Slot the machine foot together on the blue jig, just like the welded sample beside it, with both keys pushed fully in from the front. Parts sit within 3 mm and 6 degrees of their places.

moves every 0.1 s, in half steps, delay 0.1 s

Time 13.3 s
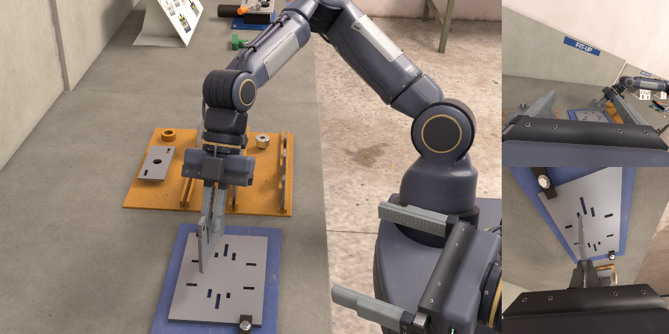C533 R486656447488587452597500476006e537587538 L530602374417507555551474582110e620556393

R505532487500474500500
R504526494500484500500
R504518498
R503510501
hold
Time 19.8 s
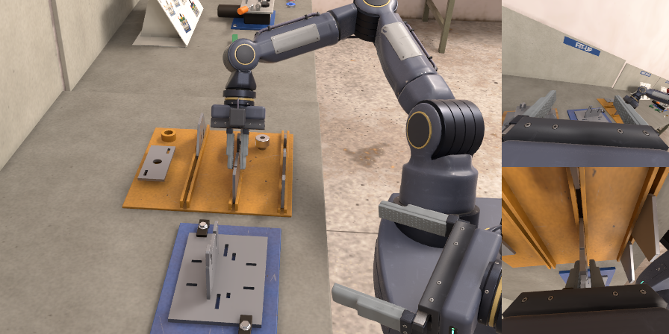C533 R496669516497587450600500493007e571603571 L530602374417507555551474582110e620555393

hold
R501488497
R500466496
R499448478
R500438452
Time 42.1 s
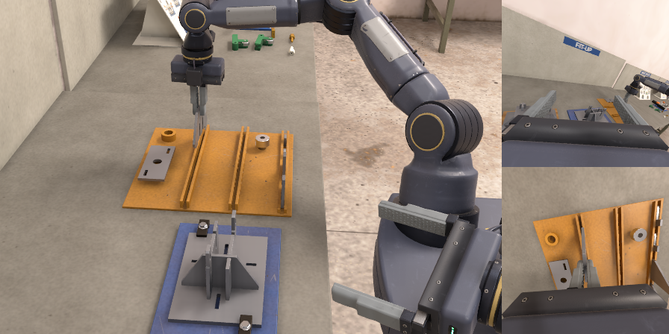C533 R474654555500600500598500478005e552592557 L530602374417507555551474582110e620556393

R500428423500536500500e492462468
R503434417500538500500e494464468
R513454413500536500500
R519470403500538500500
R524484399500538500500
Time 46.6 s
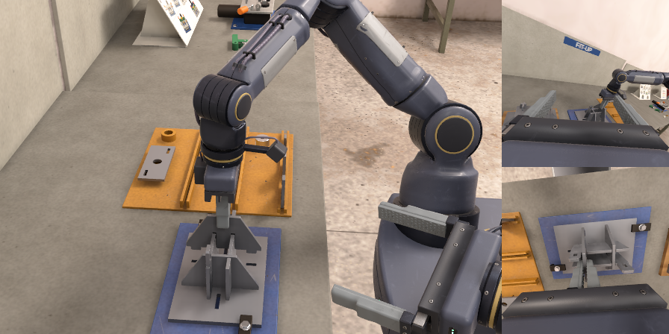C533 R491658455499600500492500400005e534577517 L530602374417507555551474582110e620556393

R503532501
R503522501
R503514501
R503508501
R503508501e493510503
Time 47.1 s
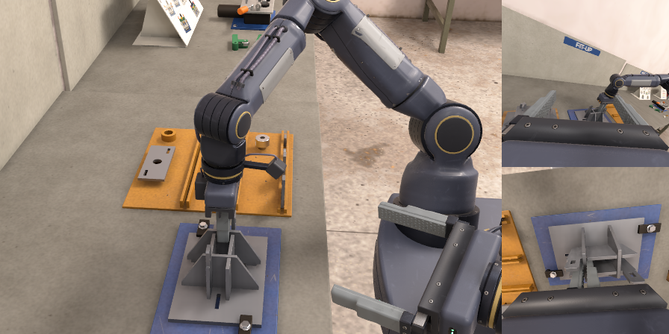C533 R491665455499600500492500400005e532579516 L530602374417507555551474582110e620556393

hold
hold
R503500501
hold
R503502501501500502510
R503502501501500502507
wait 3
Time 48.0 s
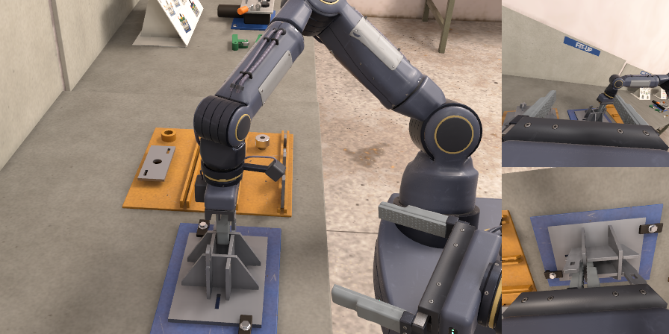C533 R492666455500600501492501400012e530580517 L530602374417507555551474582110e620556393

hold
R500492500
R500470500
R502444504
R504432514499494503500
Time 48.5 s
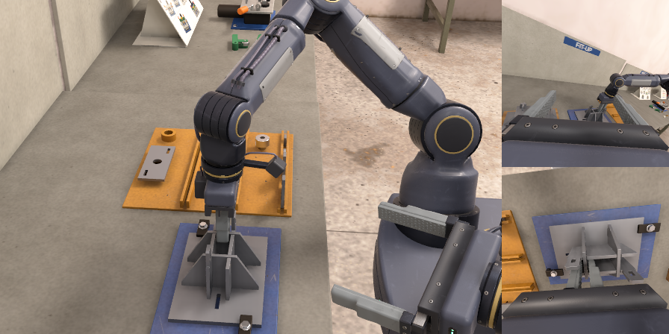C533 R491662455499600501492501400012e531579517 L530602374417507555551474582110e620556393

R504436529498484505500
R503458549499474507500
R503482565498468510503
R504498571497466512500e544492561
R506500570497464512500
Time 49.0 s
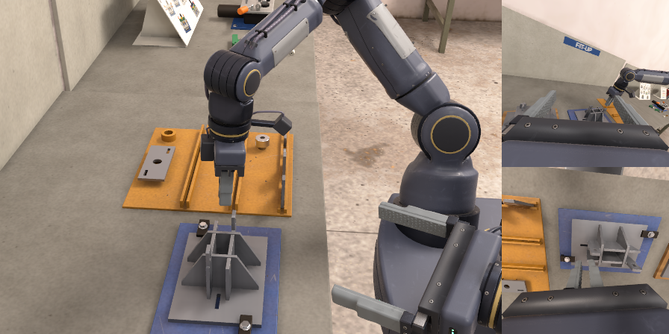C533 R492652466493600498512499401012e541573525 L530602374417507555551474582110e620556393

R508500569499464512500
R511500567499464512500
R515502566496464511500
R519504564493464510500
R525508563493464508500e566502547
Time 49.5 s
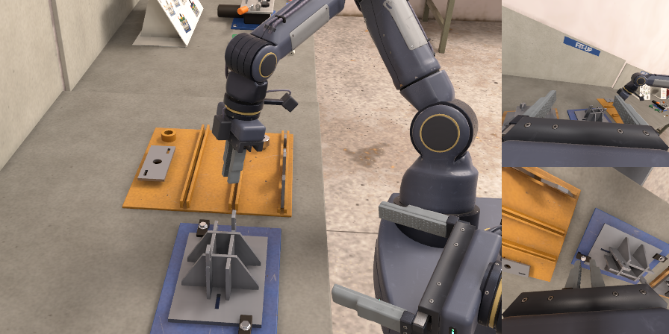C533 R495652485484598490546499411015e559570541 L530602374417507555551474582110e620555393

R529508562491462509500e566506547
R532510556490464507500e566508542
R535510557490464507503e564510539
R537512556490464507500
R538512558490464507500
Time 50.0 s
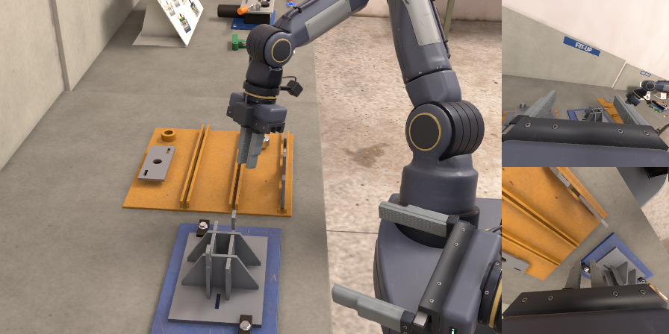C533 R502655499482596477571496429015e573572551 L530602374417507555551474582110e620556393

R538514558490462507500
R538512559490462507500
R538512558490464507500
R539512557490464507500e550556547
R539512555490464507500e545560545
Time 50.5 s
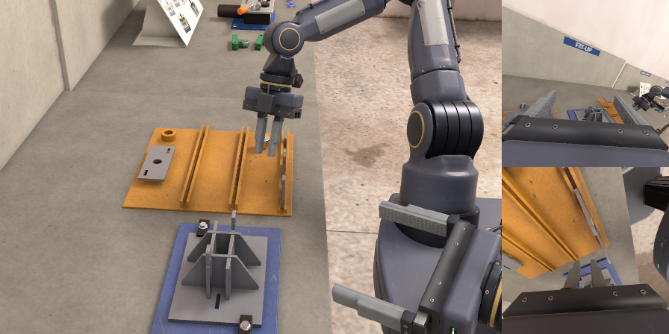C533 R512658514486592463590496457018e589580561 L530602374417507555551474582110e620556393

R540512559490462507500
R538512558490464507500
R538514553490466507500
R528524538493474503500
R516528521496484502500
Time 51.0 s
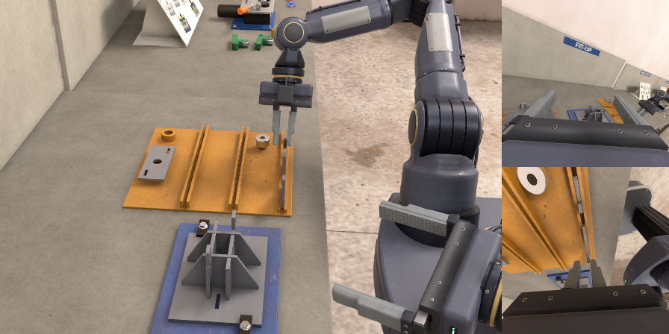C533 R522662529494587451599500487018e600595571 L530602374417507555551474582110e620555393

R506520508
hold
hold
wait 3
R498500496
hold
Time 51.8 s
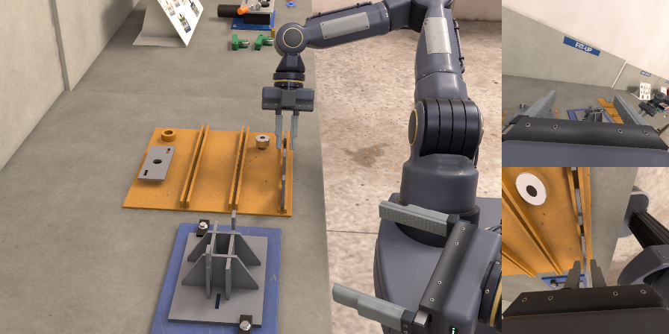C533 R523665531496586450600500492018e601599573 L530602374417507555551474582110e620555393

hold
hold
R499516498
R499536498
R501544497
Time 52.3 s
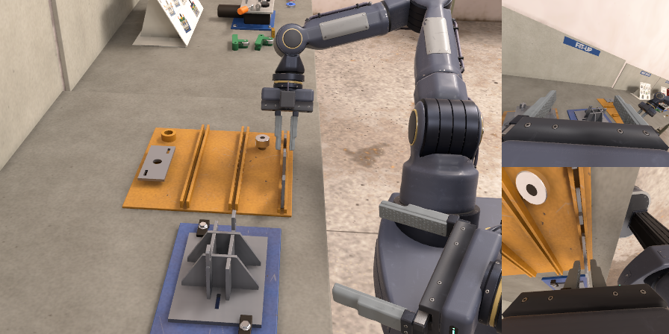C533 R523667531496587450600500492018e600600573 L530602374417507555551474582110e620555393

R502542499
R502534499503498501500
R501524497
R499512498500500500500
hold
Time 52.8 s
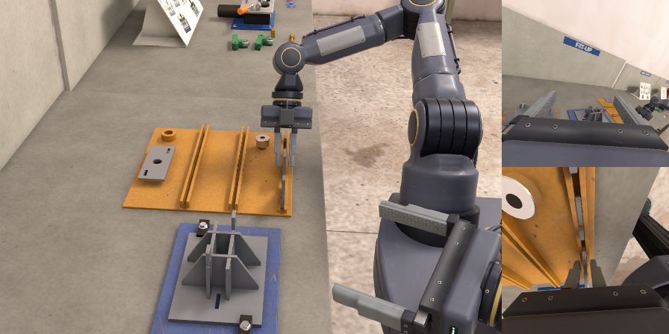C533 R523677531497587451600500493018e598605575 L530602374417507555551474582110e620555393

hold
R502498499500500500482
hold
hold
hold
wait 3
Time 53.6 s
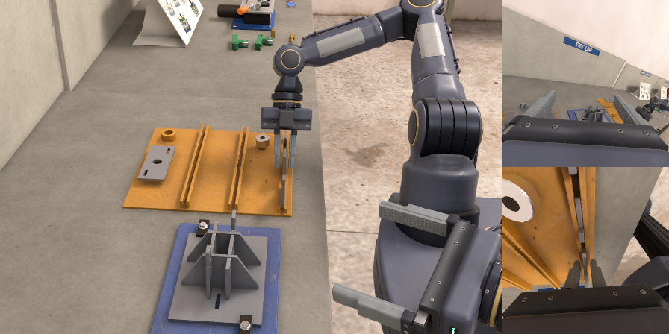C533 R523677531497587450600499493018e598605575 L530602374417507555551474582110e620555393

hold
hold
hold
R501494497
R501474497e505492496
R499448498e509480491
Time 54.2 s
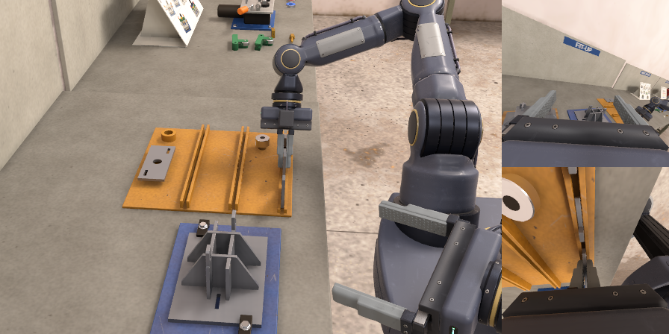C533 R523675531497587450600499493005e599604575 L530602374417507555551474582110e620555393

R499420498e512462483
R496404491e506452480
R482414466500500500500e485458483
R463434440
R451464417
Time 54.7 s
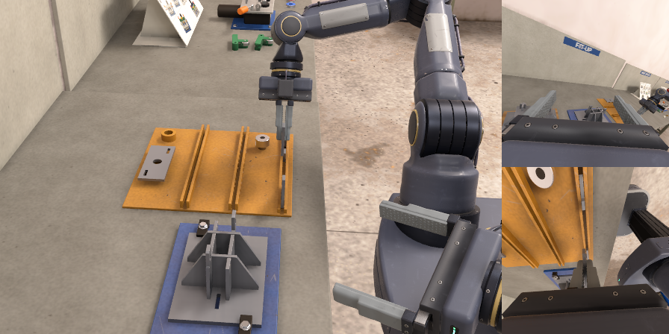C533 R520656526496587451600500492005e599595571 L530602374417507555551474582110e620555393

R446490408
R445506404
R446514406
R448522407e408516487
R448530407
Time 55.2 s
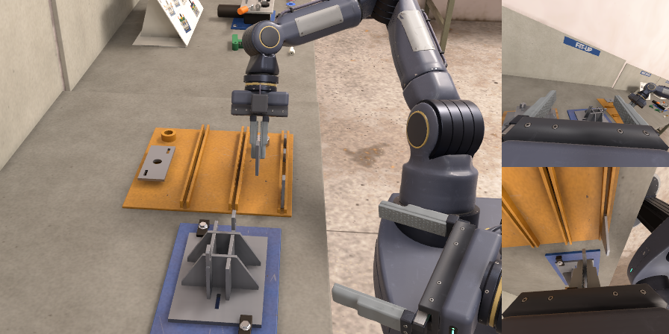C533 R505657500497587451600499493005e573593567 L530602374417507555551474582110e620556393

R450532406
R453532407
R461534401
R473534403
R485534415e432518463
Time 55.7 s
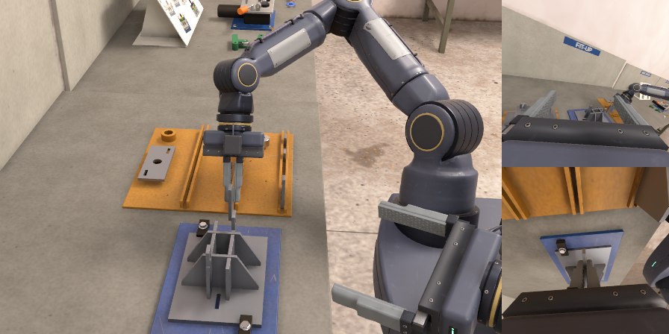C533 R493666475497587451600499493005e549597558 L530602374417507555551474582110e620556393

R493534433
R498530461
R500520487
R502510499
R503502501
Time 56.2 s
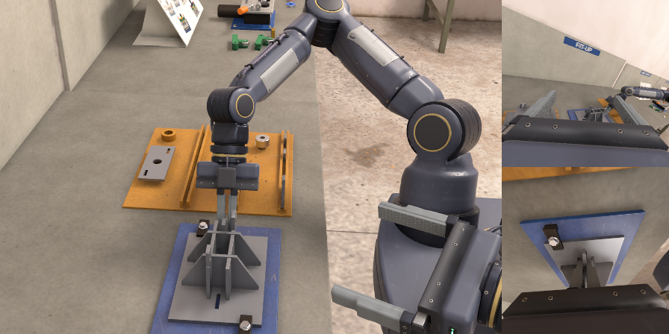C533 R492672466497587450600500492005e542600553 L530602374417507555551474582110e620555393

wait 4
R503498501
hold
hold
hold
R504500498
R503504497
R501506497
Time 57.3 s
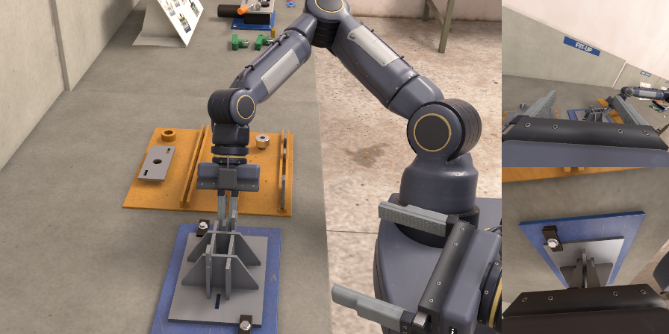C533 R493673466496587450600500492005e542600554 L530602374417507555551474582110e620555393

R500506500
R502502499
R504500500
R504502500
R503504501
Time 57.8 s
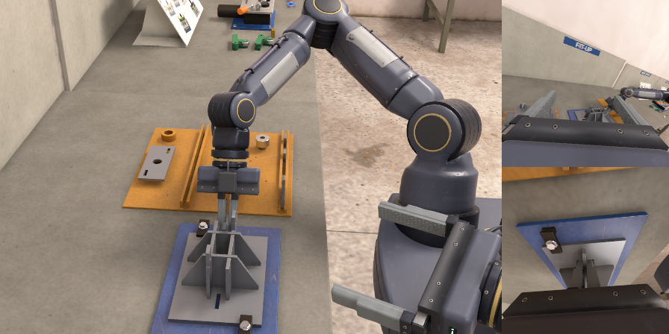C533 R492674466496587450600500492005e541601553 L530602374417507555551474582110e620555393

R502504499
R502504499
hold
hold
R502502499500500500511
hold
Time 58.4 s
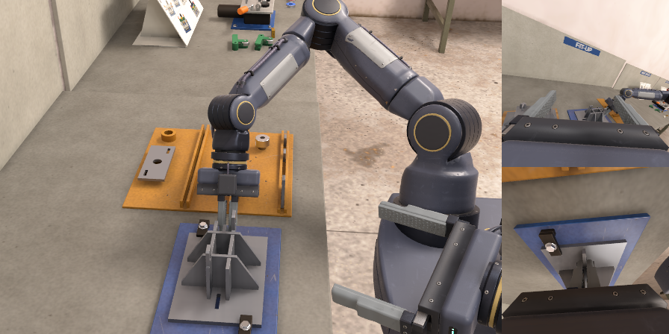C533 R492675466496587450600500492005e541601554 L530602374417507555551474582110e620555393

hold
hold
R503496501
R505474515
R510452531
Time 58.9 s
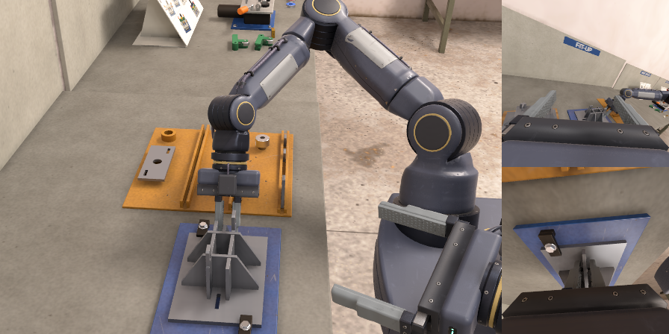C533 R493674467497587450600500492016e542601554 L530602374417507555551474582110e620555393

R533446548504500500500
R562452562507500501500e583454532
R583464570511500499500e598452532
R590476571510500498503
R587482574512500497500
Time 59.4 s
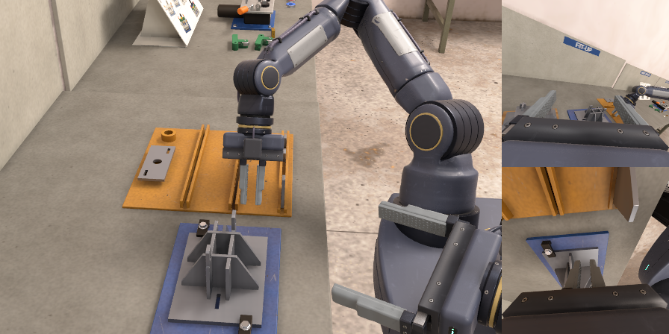C533 R506664481496589455600500492016e558591560 L530602374417507555551474582110e620556393

R578486583513500499500
R555492596513498499500
R534502601510498498500e576496511
R516516583507500497500e544510515
R507526549505500497500e517514512
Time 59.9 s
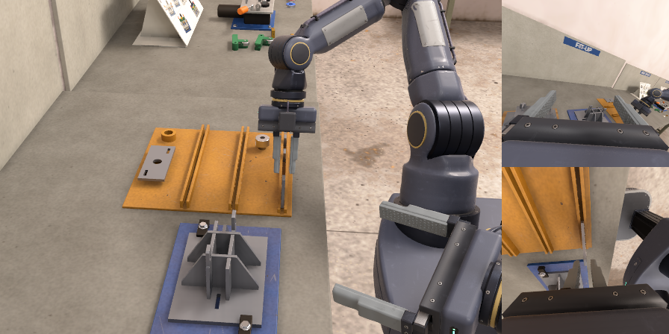C533 R521662504497593464600500492019e585583563 L530602374417507555551474582110e620556393

R502520523
hold
hold
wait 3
R499500498
hold
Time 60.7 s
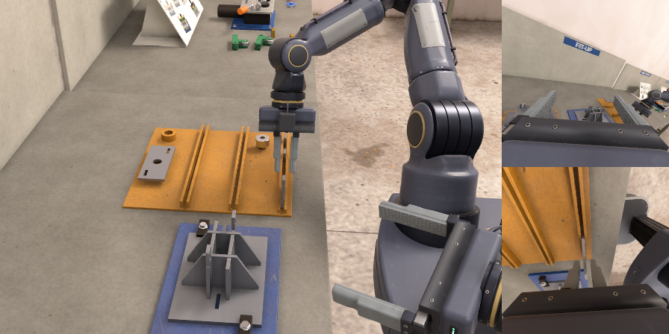C533 R521665509498594466600499492019e587585565 L530602374417507555551474582110e620556393

hold
hold
R500518500501500502500
R500536500
R499542498
R501540497
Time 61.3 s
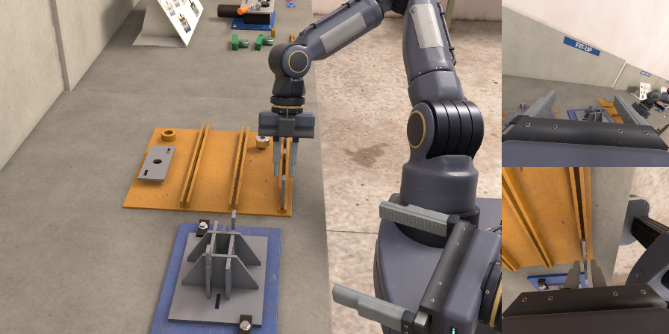C533 R521669509498594466600500492019e585586566 L530602374417507555551474582110e620556393

R502532499
R502524499
hold
R500502500
hold
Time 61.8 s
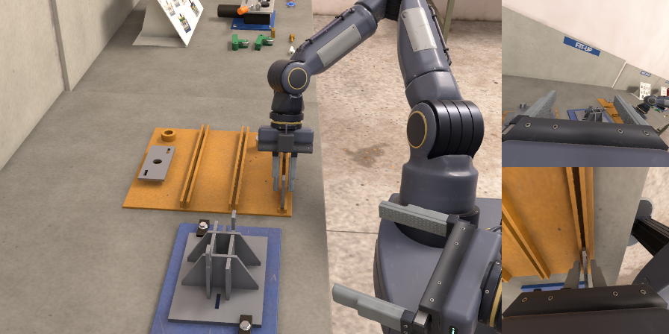C533 R521677509498594466600500493019e582590567 L530602374417507555551474582110e620556393

R502500499500500500481
hold
hold
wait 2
R500498500
hold
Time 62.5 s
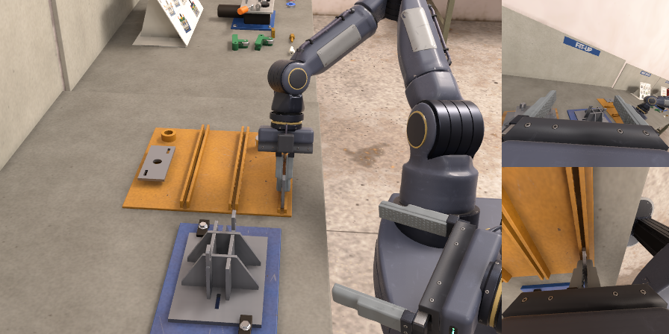C533 R521677509498594466600500493005e582590567 L530602374417507555551474582110e620556393

hold
R501488497500502500500
R501472497500504500500
R499458494500510500500
R498452490500522500500
R496448486500530500500e527458472
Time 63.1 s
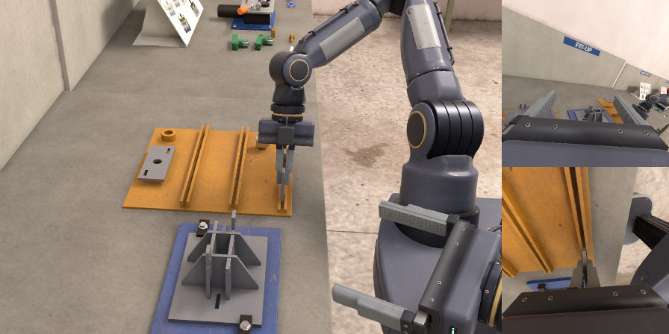C533 R521670508495594467599500484005e586584564 L530602374417507555551474582110e620556393

R498448486500532500500e528456470
R498450486500534500500
R495450485498534501500
R495450485498534501500
R496450486500534500500
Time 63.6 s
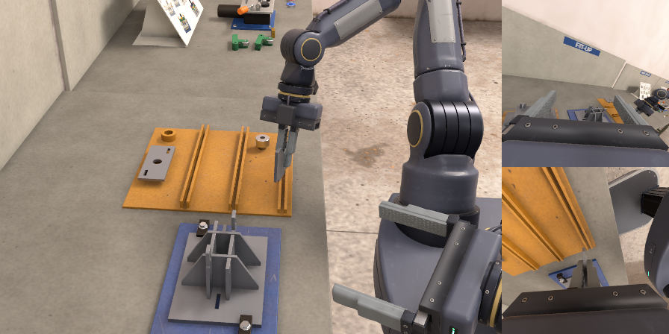C533 R520658504485594469590500457005e592574556 L530602374417507555551474582110e620555393

R499454487500530500500
R499460487500526500500
R498474492500518500500
hold
R500496500
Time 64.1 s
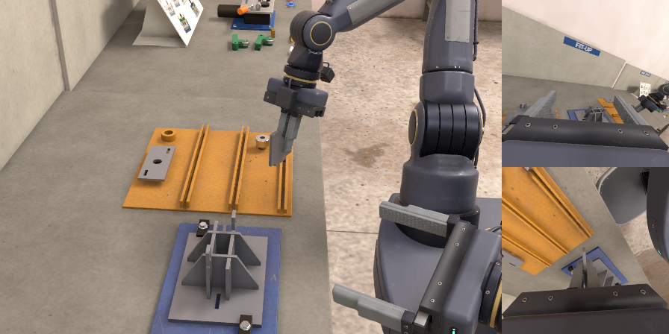C533 R519648502479594474578500438005e598564545 L530602374417507555551474582110e620555393

hold
hold
R491498484498512501500
R479496468498524501500
R473494460500530500500
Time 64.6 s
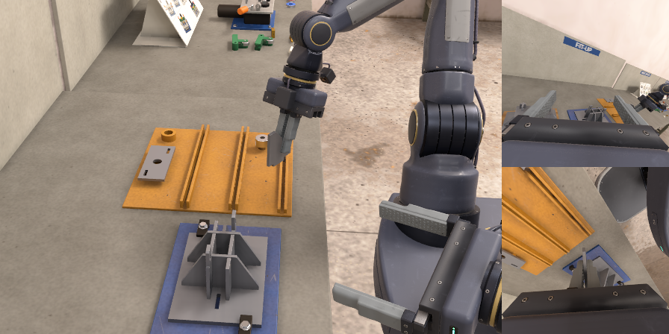C533 R518648500477594474575500434005e598563544 L530602374417507555551474582110e620555393

R472494458500534500500
R470492459500536500500
R469492457500536500500
R467494453500536500500
R469494453499536503500
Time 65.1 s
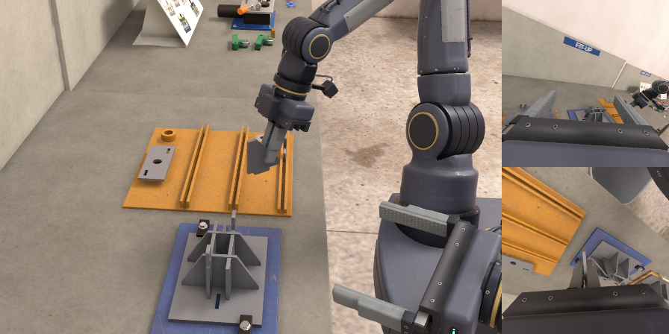C533 R510647489471594483550500414005e588558536 L530602374417507555551474582110e620555393

R469494453499538503500
R469494453501538502500
R469494453500538500500
R472492453498538501500
R472492453498540501500
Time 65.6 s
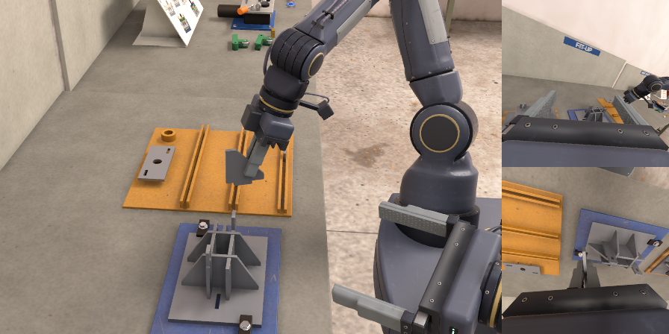C533 R501646477467594494518500402005e571561535 L530602374417507555551474582110e620555393

R472492453500538500500
R472494453500538500500e432516463
R473494455501538502500
R475494454499538503500
R478494453499538503500
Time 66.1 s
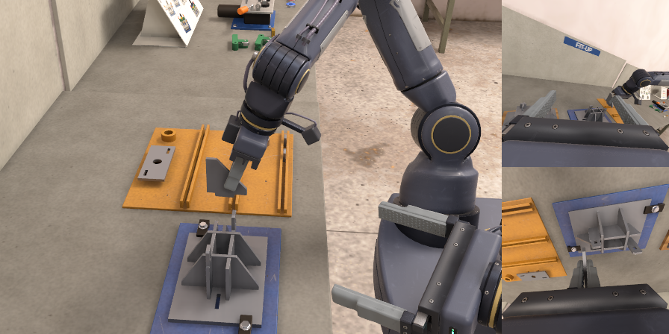C533 R493645463467594507479500402005e550565523 L530602374417507555551474582110e620556393

R483494453500538500500
R486494451500538500500
R492496449500536500500
R495496447501536502500
R497496446501538502500e467518438
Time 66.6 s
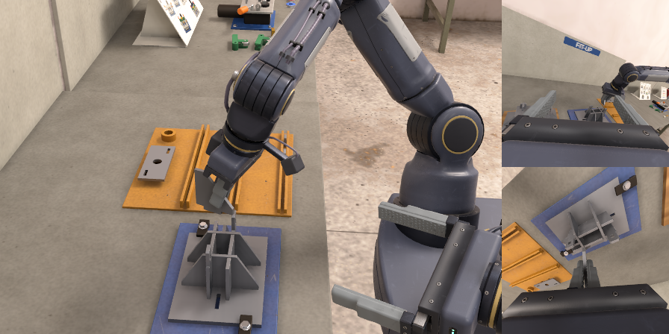C533 R489644451471594517450501413005e541568510 L530602374417507555551474582110e620556393

R500496447499538503500
R502498446498536501500
R502496446500536500500
R499496445500538500500
R500496447501538502500
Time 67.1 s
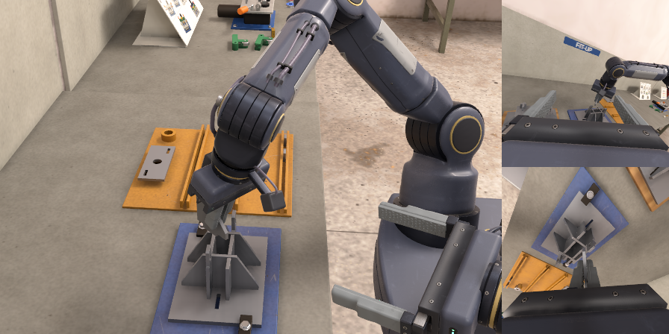C533 R489643437478594527424501436005e534572492 L530602374417507555551474582110e620556393

R501498449501536502500
R501500449500536500500
R501504453498538501500
R502510462499538503500
R503520472501538502500e488536455
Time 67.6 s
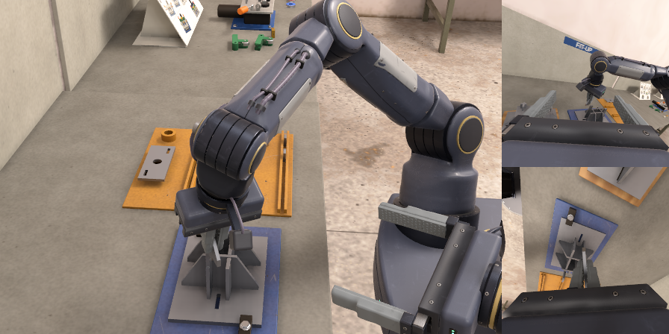C533 R488644423488594532406500465005e532579474 L530602374417507555551474582110e620556393

R503532479500538500500
R504542489500536500500
R505550497500536500500
R507556510500532500500
R506562522500524500500
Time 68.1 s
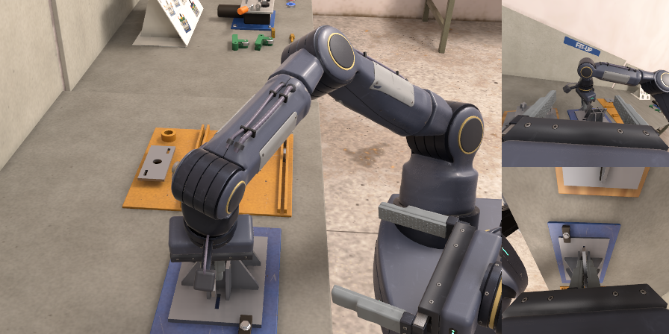C533 R489655419500594535400500499005e528588466 L530602374417507555551474582110e620556394

R506566532500514500500
R506566541e480510533
R505552535
R503532521
R502512510
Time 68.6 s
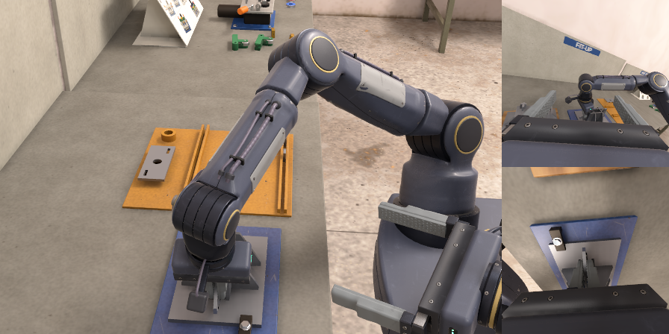C533 R489671427503594535400500508005e524591471 L530602374417507555551474582110e620556393

R503502505
hold
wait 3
R503496503
hold
hold
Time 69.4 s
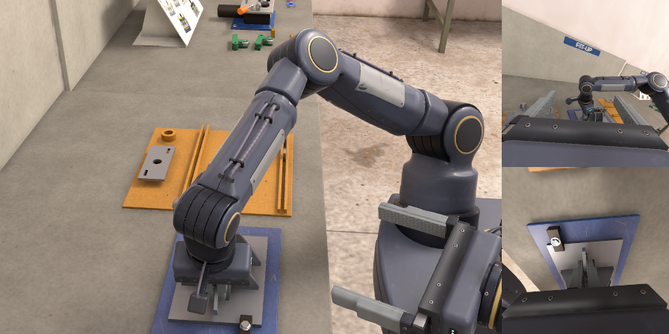C533 R490672428503594535400500507005e524591472 L530602374417507555551474582110e620556393

hold
R502500504
R501502506499502503500
R503504505
R503504503
R502504504
R499502503
